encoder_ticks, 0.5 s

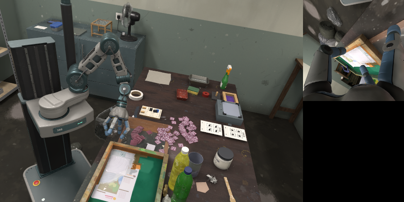R joints -103 42 33 135 41 22 8, 304 239 101, 42 -49 -76, 76 65 0, 64, tips 0 -42 158, 117 0 144, 0 42 157, -124 0 138. Torso joints 589. Camera 1109 -253 1006, -61 56 -57, 61 78 12
882,2524,2426,3588,2511,2293,2141,64,0,-42,158,117,0,144,0,42,157,-124,0,138,589

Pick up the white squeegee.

1066,2509,2391,3395,2279,2408,2001,64,0,-42,158,124,0,138,0,42,158,-124,0,138,589
